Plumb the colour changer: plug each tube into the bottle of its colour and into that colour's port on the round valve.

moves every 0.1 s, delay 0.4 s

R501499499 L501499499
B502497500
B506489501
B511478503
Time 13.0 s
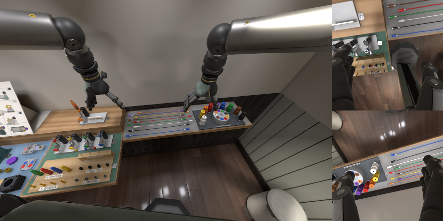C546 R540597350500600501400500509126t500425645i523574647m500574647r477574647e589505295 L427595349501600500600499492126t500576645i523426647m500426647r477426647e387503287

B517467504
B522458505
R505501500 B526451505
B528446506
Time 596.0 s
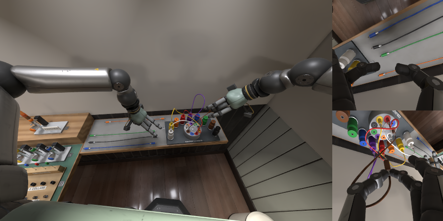C546 R560597352446579528440487421000t500493643i523548652m500510647r477546649e635529262 L468631344508599508413503550025t500522629i523402633m500479631r477398629e394537311

R502544501 L505527499500519502500e512519506
R499540499 L503526499500516501500
R499534499 L503523499500512501500i500496496
R499526499 L502517500500508500500
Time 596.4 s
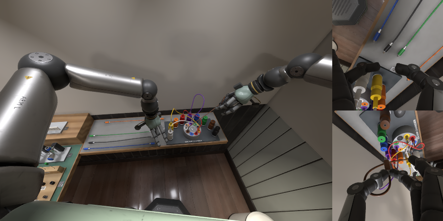C546 R574605362448582524463504407000t500493643i523548652m500510647r477546649e630530269 L481644344499600507448494585025t500522629i523402633m500479631r477398629e416537321

R499517498 L500510499500505500500
L499503498
Li500496496
R499498499
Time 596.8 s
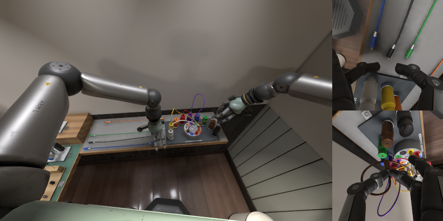C546 R574621362449583524465505407000t500493643i523548652m500510647r477546649e631537273 L483654344498600507468493594025t500522629i523402633m500479631r477398629e422544323

hold
hold
L499500500
R498498499 L498500500i500496497
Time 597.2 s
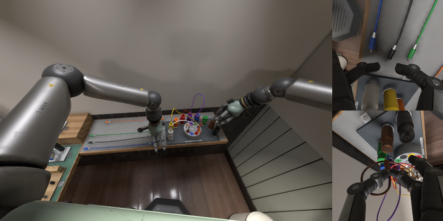C546 R574624362449583524465505407000t500493643i523548652m500510647r477546649e631539273 L483656344498600507471493595025t500522629i523403634m500479631r477398629e423545324

R497498499
hold
Li500496496
hold
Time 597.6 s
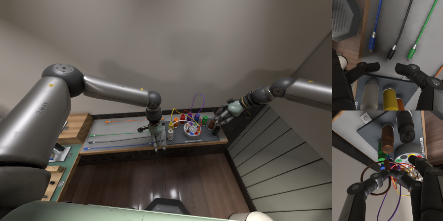C546 R574625362449583524464505407000t500493643i523548652m500510647r477546649e631539273 L483656344498600507470493595025t500522629i523403634m500479631r477398629e423545323

L499499499500501500500t500498500m500502500
L499500500499505500500i500497497m500503499r500500501
R500500499499500501500 L498501501498510500500t500495498i500499499m500508496r500503503
R502504501491500503500 L498501501496516500500t500500499i500496496m500501500r500499500
R504509502484500506500 L498501502495520500500t500497499i500497498m500505499r500502502
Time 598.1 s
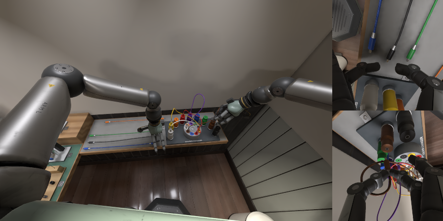C546 R574624362449583524464505407000t500493643i523548652m500510647r477546649e631539273 L483656345498600507471493595025t500522629i523401632m500480631r477398629e422545323

R502510503487500504500 L498502503494523500500t500501501i500496496m500497502r500499499
R500509501 L498503502494523500500
R499505498 L498504501495520500500i500497497r500498498
R500503497 L498507500496517499500
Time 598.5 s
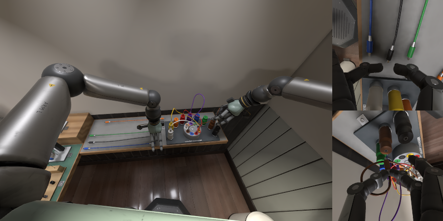C546 R575626363446582517465496407000t500493643i523548652m500510647r477546649e629539276 L483657345499600503489497599018t500520628i523402633m500484629r477398630e423545324

R499502498 L499512499497510499500r500497497e509506502
R499502499 L499517500499503500500e511510502
R499502500500500500500 L499515500
R499503499 L499510499
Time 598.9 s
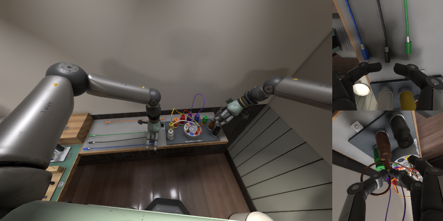C546 R575630363444582510465487407000t500493643i523548652m500510647r477546649e625541281 L482659346498600495521505598020t500520629i523398630m500482630r477399631e425544324

L499504499
hold
hold
R500502499
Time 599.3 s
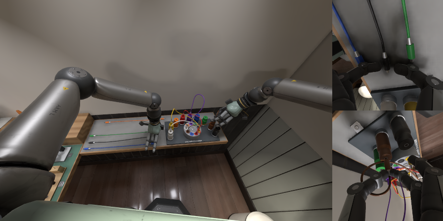C546 R575631363444582510465487407000t500493643i523548652m500511647r477546649e625542282 L482666346498600493527507596021t500520629i523398629m500482630r477399631e428548325

R500502499500499500500
R500502499500493500500
R499501500500486499500 Lt500501501
R498501501500483499500e476500525
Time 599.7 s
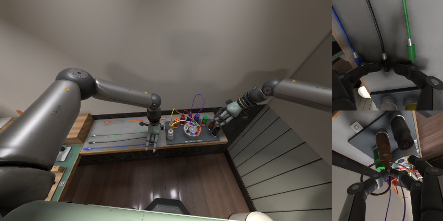C546 R575631363444582510465487407000t500493643i523548652m500511647r477546649e625542282 L482666347499600493527507596020t500520628i523398629m500482630r477399631e429549325

R498501501500482500500
R499501500500482500500e473503526 Lt500501502
R499501500500482499500
R498501500500483499500
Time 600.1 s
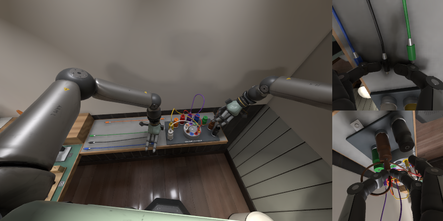C546 R576631363443582504475488404000t500493643i523548652m500511647r477546649e622541286 L482666347498600494526507596020t500520628i523398629m500482630r477399631e428549325

R498501500500484500500e466503524
R498501500500489500500
hold
hold
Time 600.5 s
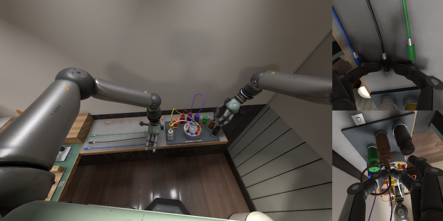C546 R575631363444582487504487401000t500493643i523548652m500511647r477546649e612540296 L482666347498600494527507596020t500520629i523398629m500482630r477399631e428549325

R498505498 Lt500499501m500501500r500498498
R497509498 Lt500496500m500505500
R497514498 Lt500495500
R498517498i500496499r500496499 Lm500505500
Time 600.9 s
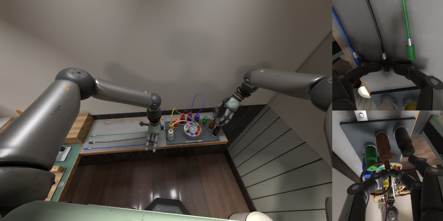C546 R575631364446582481516487402000t500493643i523548652m500511647r477546649e603540302 L482666347499600494527507596020t500520629i523398629m500482630r477399631e429549325

R499519498 Lt500496500m500505500
R500518498i500496499r500496499 Lm500505500
Rt500513494i500496499r500496499 Lt500502500m500501500
Ri500496499r500496499 Lt500497498i500502502m500507496r500499499
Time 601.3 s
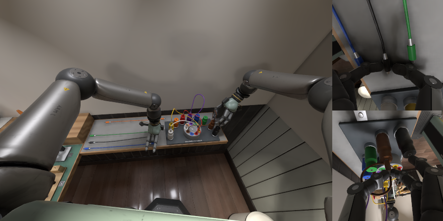C546 R575633364446582481516488402000t500494642i523548652m500512647r477546649e603542303 L482666347499600494526507596013t500517629i523398629m500486630r477400632e429549325

R500512497i500496499m500478490r500496499 Lt500492495i500505504m500514491r500502501
R500507498i500496499 Lt500488493i500506505m500519487r500505504
R499503498 Li500506505m500517489r500506504
R499501497i500496499 Lt500488494i500506505m500518489r500504503
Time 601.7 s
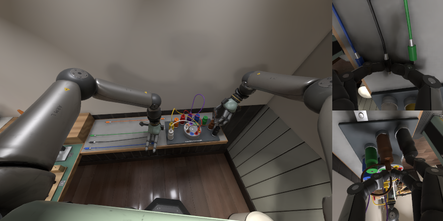C546 R575634365445582481516488402000t500495641i523542651m500512646r477541648e602543304 L482666347499600494526507596009t500515629i523398629m500488631r477400632e429549326

R499500497i500496498 Li500507505r500503502
Lt500489494i500507505
Ri500497498 Li500507504m500519488
Ri500497499m500478490 Li500507504r500499499
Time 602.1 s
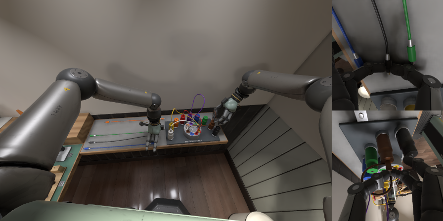C546 R575633364446582480516487402000t500495642i523538650m500513647r477538647e602542303 L482666347498600493526507596005t500513627i523403634m500490629r477407637e429549325

Li500507504
R499501498
Rt500490500i500503500m500506499r500503500
Rt500493498m500505499 Li500507504
Rt500493498m500505499
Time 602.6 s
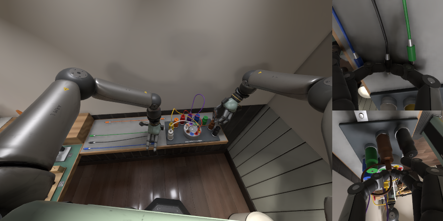C546 R574633364446582480516487402000t500495642i523532647m500513647r477538647e603542302 L482666346498600493526507596005t500513628i523412640m500490630r477414642e428549325

Rt500492498m500507500
Rt500486502m500507501
Rt500488504m500505501
Rt500492504m500502501
Rt500496503
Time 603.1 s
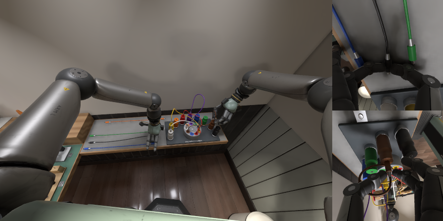C546 R574634364446582480516487402010t500489640i523534647m500517646r477540647e603542302 L482666346498600493526507596005t500513628i523413640m500490630r477416643e429549325

hold
hold
hold
R502495500500501500500 L500496499t500486491m500524482
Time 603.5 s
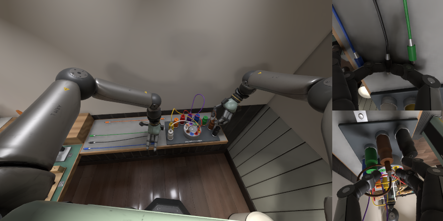C546 R574634364446582480516487402028t500477643i523534647m500523647r477540647e603542302 L482666346498600493526507596005t500513628i523413640m500490630r477416643e429549325

R506490501 L500491499t500485490m500525480
R509485502500502500500 L499484500t500484490m500526480
R510481502500504499500 L499479498500500499500i500504502
R511476499501508499500 L499469498500499496500
R511471497502511499500 L498460498501498491500
R509469494501515499500 L497449497501497485500e455478485
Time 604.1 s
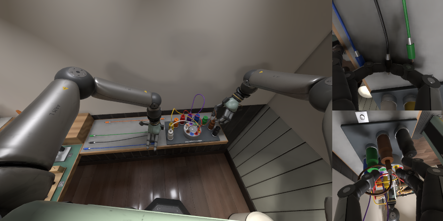C546 R575632364446582481515487402030t500476645i523534647m500523647r477540647e603541302 L482665346498600493526507596004t500513628i523415642m500491630r477416643e428548324

R505466493501518498500 L497439497501496481500e443476477
R501464490502518498500 L497436498501495478500e443484472
R498463488502518499500 L497436498500495477500e446491469
R497467486502518499500 L497437498499496478500i500502500m500527479
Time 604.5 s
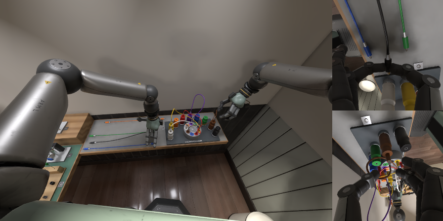C546 R581622365445583488504489401030t500476645i523534647m500523647r477540647e609535296 L482652346505600494525505597004t500512628i523420644m500491630r477416643e420541322

R494473485502516499500 L498438498499496479500
R487481483501515499500 L499440499499496480500
R478488482501515499500 L499440499499496480500
R464491481501515499500 L498444499499496480500
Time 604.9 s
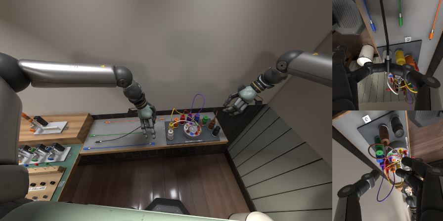C546 R583607362446584505477491403030t500476645i523534647m500523647r477541647e624532281 L482624346536593497518496598004t500512628i523420645m500490630r477416643e395532310

R451492479501514499500 L498449498499496480500e477507475
R440493478501514499500 L498455498499497480500
R432494478501514499500e490491516 L498458499499497480500
R429495479501512499500e480483528 L498465499499497481500
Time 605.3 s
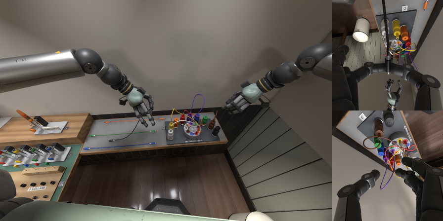C546 R577598356451585520454494411030t500476645i523534647m500523647r477541647e633533267 L482597347562578500510493599004t500512628i523423645m500491630r477416643e378533297

R429496480501511500500e470480537 L497470499499498482500
R432497482500510500500e463479542 L493478498498498483500
R436499485500509500500e455479544 L486485498498498483500
R440502488501507500500e450482542 L467492496499498484500
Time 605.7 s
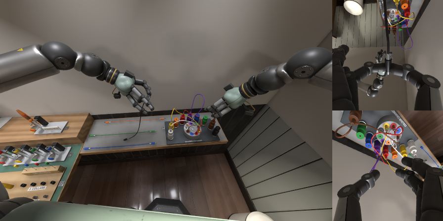C546 R553595347458585532436497423030t500476645i523534647m500523647r477541647e633532268 L482575347582557503502492600004t500512628i523422645m500491630r477416643e368538286

R442506489501506500500e444486540 L450495494499499484500
R444510490500506500500e443490536 L446495494499499485500
R444514491500506500500 L450494495499499487500
R448518492501505500500 L463488496499499489500
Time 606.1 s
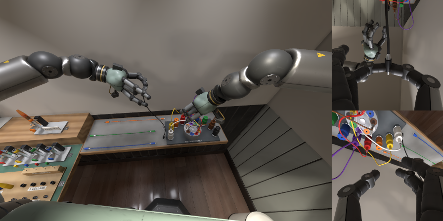C546 R523594340465585539425499434030t500476645i523534647m500523647r477541647e617523285 L479565346594534505496495600004t500512628i523422645m500491630r477416643e363544278

R452520493501503500500 L476482498499499490500
R458520495 L487476498499500492500
R461521496e452510513 L492471498500500494500
R463523497e455512510 L499469498
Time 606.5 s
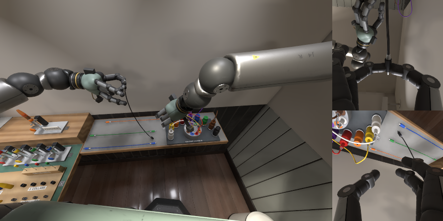C546 R498599336469585542419500441030t500476645i523534647m500523647r477541647e592517301 L457562345599513507493498600004t500512628i523422645m500491630r477416643e357551261

R464526499e458516508 L504469498
R466527500e461521507 L509468498
R470525501e466521505 L511470499
R479519501 L510476499
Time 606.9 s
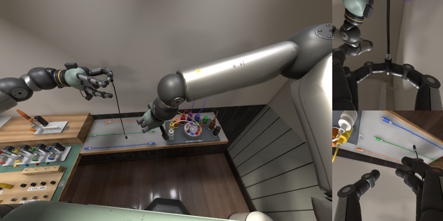C546 R478608334470585543417500443030t500476645i523534647m500523647r477541647e568521309 L448552344600501508492500600004t500512628i523422645m500491630r477416643e355552255

R487513500 L507483499
R494506499 L505491498
L503497498
hold
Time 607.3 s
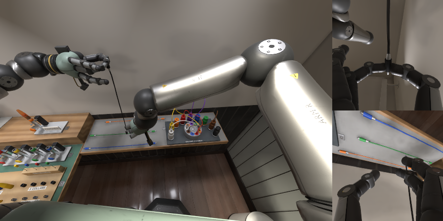C546 R463620335470585543418500443030t500476645i523534647m500523647r477541647e552528312 L451539344600500508492500600004t500512628i523422645m500491630r477416643e356550257

R501499499500501500500
R501499499
R501499499500500500500
hold
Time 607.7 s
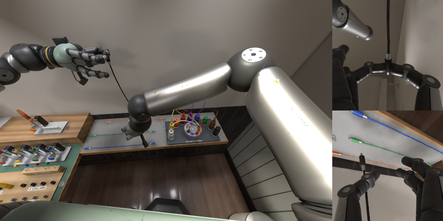C546 R459624335470585544418500443030t500476645i523534647m500523647r477541647e548531313 L453535344600500508492500600004t500512628i523422645m500491630r477416643e356549259

hold
hold
R502499498 L502499498
R503499498 L503499497
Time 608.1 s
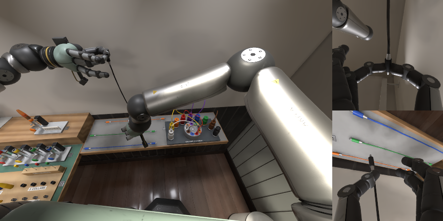C546 R459624335470585544417500444030t500476645i523534647m500523647r477541647e547531313 L453535344600500508492500600004t500512628i523422645m500491630r477416643e356549259

hold
hold
hold
hold
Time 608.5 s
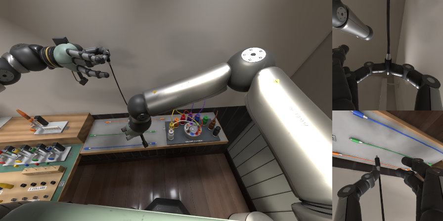C546 R459624335470585544417500444030t500476645i523534647m500523647r477541647e548531313 L453535344600500508492500600004t500512628i523422645m500491630r477416643e356549259

hold
hold
hold
Lt500484491m500527478
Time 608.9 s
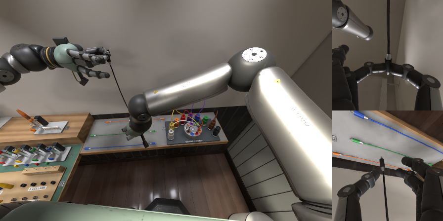C546 R459624335470585544417500444030t500476645i523534647m500523647r477541647e548531313 L453535344600500508492500600004t500512628i523422645m500491630r477416643e356549259

hold
hold
hold
hold
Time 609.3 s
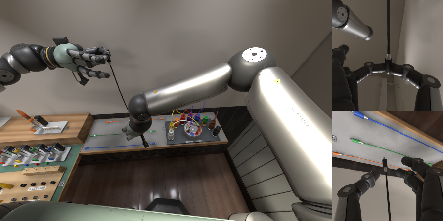C546 R459624335470585544417500444030t500476645i523534647m500523647r477541647e548531313 L453535344600500508492500600004t500512628i523422645m500491630r477416643e356549259

hold
hold
hold
hold
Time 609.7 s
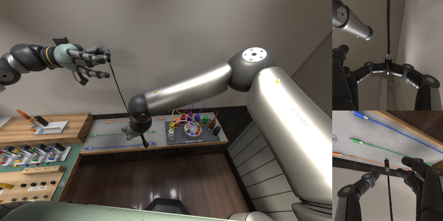C546 R459624335470585544417500444030t500476645i523534647m500523647r477541647e548531313 L453535344600500508492500600004t500512628i523422645m500491630r477416643e356549259

hold
hold
hold
hold
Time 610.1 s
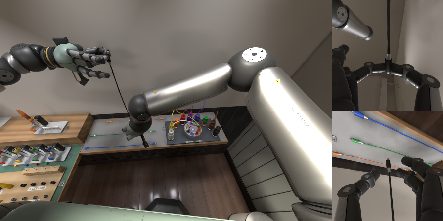C546 R459624335470585544417500444030t500476645i523534647m500523647r477541647e548531313 L453535344600500508492500600004t500512628i523422645m500491630r477416643e356549259

hold
hold
hold
hold
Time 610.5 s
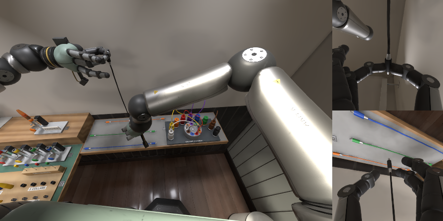C546 R459624335470585544417500444030t500476645i523534647m500523647r477541647e548531313 L453535344600500508492500600004t500512628i523422645m500491630r477416643e356549259

hold
hold
hold
hold
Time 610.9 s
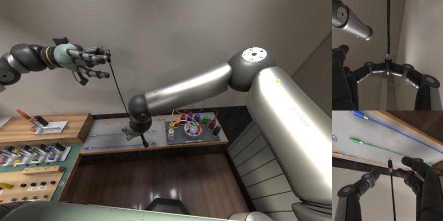C546 R459624335470585544417500444030t500476645i523534647m500523647r477541647e548531313 L453535344600500508492500600004t500512628i523422645m500491630r477416643e356549259

hold
hold
hold
hold
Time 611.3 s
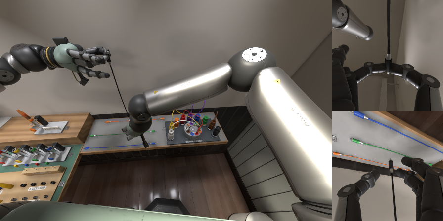C546 R459624335470585544417500444030t500476645i523534647m500523647r477541647e548531313 L453535344600500508492500600004t500512628i523422645m500491630r477416643e356549259

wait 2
R497502502
R492505505499500499500
R489508507499500498500
R489509508 L501499499
R491507507500500499500
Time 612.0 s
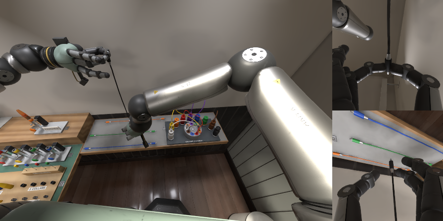C546 R459624335470585544417500444030t500476645i523534647m500523647r477541647e548531313 L453535344600500508492500600004t500512628i523422645m500491630r477416643e356549259

R493505506
R496503504
R499502502500500500500
hold
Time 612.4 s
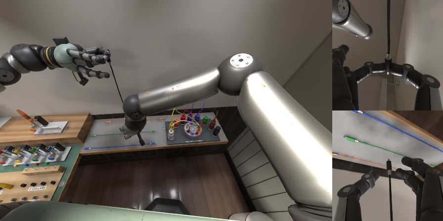C546 R455628339472586543417501444030t500476645i523534647m500523647r477541647e543534313 L453535344600500508492500600004t500512628i523422645m500491630r477416643e356549259

hold
hold
hold
R499499499499499500500
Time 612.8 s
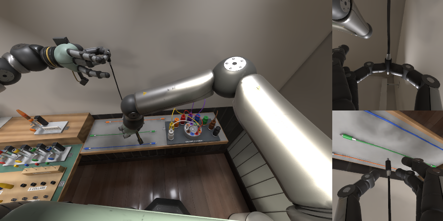C546 R453629341473586542417502444030t500476645i523534647m500523647r477541647e540536313 L453535344600500508492500600004t500512628i523422645m500491630r477416643e356549259

R498499499
hold
hold
hold
Rt500515500i500518500m500490500r500509500
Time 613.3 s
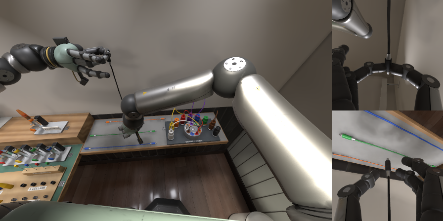C546 R452629341473587542418501443030t500476645i523534647m500523647r477541647e540536313 L453535344600500508492500600004t500512628i523422645m500491630r477416643e356549259

hold
Ri500518499m500490500
Ri500511499m500489499
hold
Rt500502500m500489497
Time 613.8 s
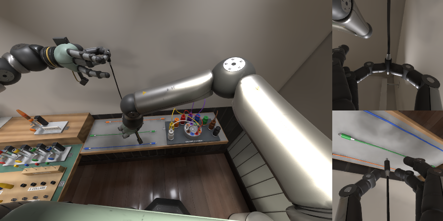C546 R452629341473587541418501443020t500481645i523543648m500519647r477545647e540536313 L453535344600500508492500600004t500512628i523422645m500491630r477416643e356549259

Rt500504500m500490496
Rt500506499
Rt500509498
Rt500510497
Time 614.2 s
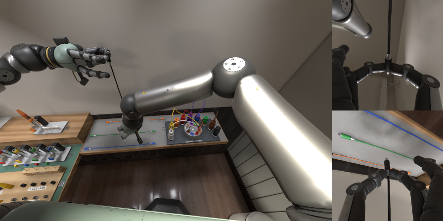C546 R452629341473587541418501443004t500489645i523556647m500511647r477549647e540536312 L453535344600500508492500600004t500512628i523422645m500491630r477416643e356549259

Rt500511495
hold
hold
hold
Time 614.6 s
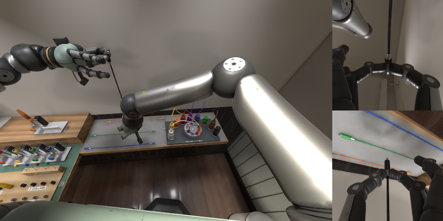C546 R452629341473587541418501443002t500489646i523557647m500510647r477549647e540536313 L453535344600500508492500600004t500512628i523422645m500491630r477416643e356549259

hold
hold
hold
hold
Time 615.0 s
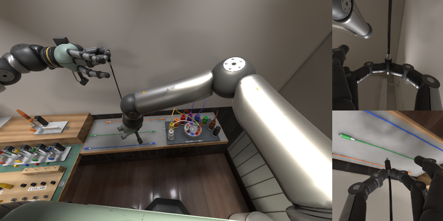C546 R452629341473587541418501443002t500492645i523557647m500512647r477549647e540536313 L453535344600500508492500600004t500512628i523422645m500491630r477416643e356549259

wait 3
Rt500486500m500509500
Rt500487498m500509499
Rt500489497m500508499
Rt500490500m500506500
Rt500495501m500502500
Rt500498502m500499500
